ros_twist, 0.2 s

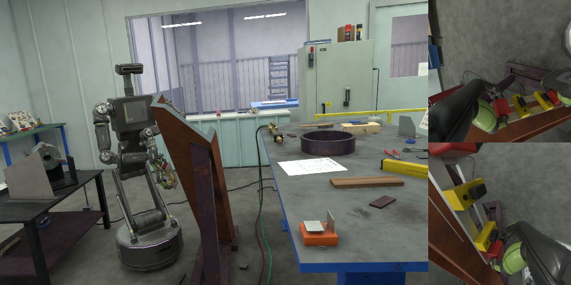R 409 66 710, 28 70 -66, 43 -71 -56, 34, tips 15 22 124, 23 71 125, 6 71 126, -10 43 56, -22 42 51. L 503 -14 872, 19 69 -69, -41 70 59, 34, tips 15 -22 124, 23 -71 125, 6 -72 125, -10 -43 56, -22 -42 51. Base. Camera 2089 -696 1382, -81 54 -22, 57 82 -9

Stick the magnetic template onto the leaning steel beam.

right_twist: {linear: {x: 0.082, y: 0.108, z: 0.015}, angular: {x: 0.00, y: 0.00, z: 0.00}}
right_gripper: {position: 0.019}
right_thumb: {thumb_x: 0.000, thumb_y: 0.000, thumb_z: 0.000}
right_index: {index_x: 0.000, index_y: 0.000, index_z: 0.000}
right_middle: {middle_x: 0.000, middle_y: 0.000, middle_z: 0.000}
right_ring: {ring_x: 0.000, ring_y: 0.000, ring_z: 0.000}
right_little: {little_x: 0.000, little_y: 0.000, little_z: 0.000}
left_twist: {linear: {x: 0.083, y: 0.114, z: 0.013}, angular: {x: -0.04, y: 0.00, z: 0.02}}
left_gripper: {position: 0.019}
left_thumb: {thumb_x: 0.000, thumb_y: 0.000, thumb_z: 0.000}
left_index: {index_x: 0.000, index_y: 0.000, index_z: 0.000}
left_middle: {middle_x: 0.000, middle_y: 0.000, middle_z: 0.000}
left_ring: {ring_x: 0.000, ring_y: 0.000, ring_z: 0.000}
left_little: {little_x: 0.000, little_y: 0.000, little_z: 0.000}
cmd_vel: {linear: {x: 0.000, y: 0.000}, angular: {z: 0.00}}
